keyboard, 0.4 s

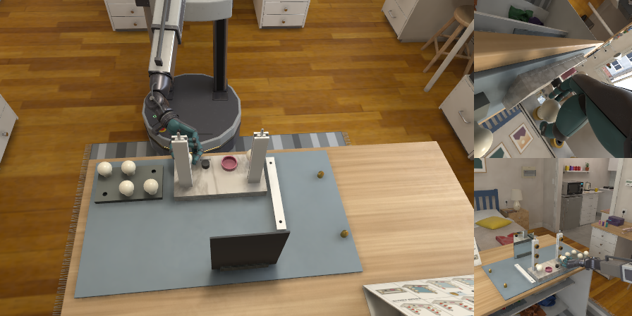R -125 885 594, 6 -7 -100, 94 34 3, 50, tips 15 15 122, 24 80 123, 6 80 123, -8 32 78, -18 32 70. Base. Camera 973, 4 83 56, 100 -5 0

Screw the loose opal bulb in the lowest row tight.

> d2 s1 x1
